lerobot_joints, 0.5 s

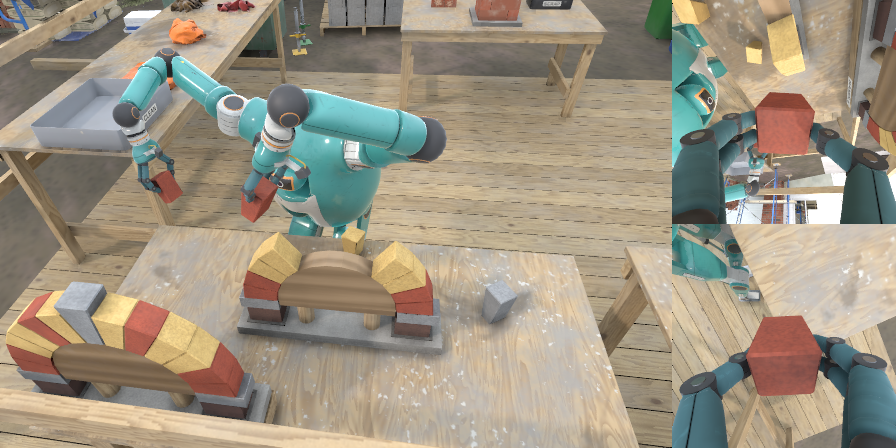R joints 105 127 -84 131 119 -76 24, 310 -381 962, 0 24 -97, 100 0 0, 51, tips 0 -34 145, 12 34 147, -12 34 146. L joints 150 80 -91 89 -39 94 50, 443 173 1234, 0 -43 -90, 100 1 0, 51, tips 0 34 145, 12 -34 146, -12 -34 146. Torso joints 418. Base. Camera 980 699 1795, -62 -40 -68, -51 86 -4
{"right_j1.pos": 105.5, "right_j2.pos": 127.2, "right_j3.pos": -83.7, "right_j4.pos": 130.8, "right_j5.pos": 119.0, "right_j6.pos": -76.2, "right_j7.pos": 23.9, "right_grip.pos": 40, "right_thumb_x.pos": 0.0, "right_thumb_y.pos": -33.8, "right_thumb_z.pos": 144.8, "right_index_x.pos": 11.5, "right_index_y.pos": 33.9, "right_index_z.pos": 146.5, "right_middle_x.pos": -11.5, "right_middle_y.pos": 33.8, "right_middle_z.pos": 146.4, "left_j1.pos": 150.4, "left_j2.pos": 80.1, "left_j3.pos": -90.6, "left_j4.pos": 89.3, "left_j5.pos": -38.9, "left_j6.pos": 94.1, "left_j7.pos": 50.0, "left_grip.pos": 40, "left_thumb_x.pos": 0.0, "left_thumb_y.pos": 33.9, "left_thumb_z.pos": 144.7, "left_index_x.pos": 11.5, "left_index_y.pos": -33.8, "left_index_z.pos": 146.0, "left_middle_x.pos": -11.5, "left_middle_y.pos": -33.8, "left_middle_z.pos": 146.1, "t1.pos": 418.2, "forward.pos": 0.0, "left.pos": 0.0, "turn_left.pos": 0.0}

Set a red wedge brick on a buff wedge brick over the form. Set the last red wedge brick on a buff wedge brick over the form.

{"right_j1.pos": 105.5, "right_j2.pos": 127.3, "right_j3.pos": -83.7, "right_j4.pos": 130.7, "right_j5.pos": 119.1, "right_j6.pos": -76.3, "right_j7.pos": 23.7, "right_grip.pos": 28, "right_thumb_x.pos": 0.0, "right_thumb_y.pos": -2.5, "right_thumb_z.pos": 134.0, "right_index_x.pos": 11.5, "right_index_y.pos": 8.8, "right_index_z.pos": 140.2, "right_middle_x.pos": -11.5, "right_middle_y.pos": 8.7, "right_middle_z.pos": 140.1, "left_j1.pos": 150.5, "left_j2.pos": 80.1, "left_j3.pos": -90.6, "left_j4.pos": 89.3, "left_j5.pos": -38.8, "left_j6.pos": 94.1, "left_j7.pos": 50.1, "left_grip.pos": 28, "left_thumb_x.pos": 0.0, "left_thumb_y.pos": 2.5, "left_thumb_z.pos": 133.7, "left_index_x.pos": 11.5, "left_index_y.pos": -9.0, "left_index_z.pos": 139.8, "left_middle_x.pos": -11.5, "left_middle_y.pos": -9.9, "left_middle_z.pos": 139.9, "t1.pos": 418.6, "forward.pos": -89.3, "left.pos": 16.9, "turn_left.pos": 13.3}
